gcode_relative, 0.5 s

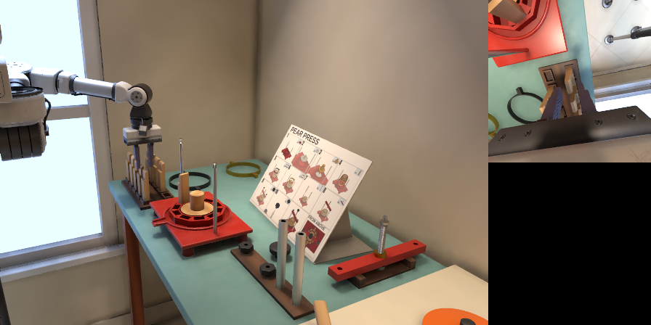R 587 188 910, 0 1 -100, -100 2 0, 30. Base. Camera 228 -1065 1349, 48 82 -32, 87 -50 2

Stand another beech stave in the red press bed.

G91 G1 X1.7 Y1.7 Z-34.6
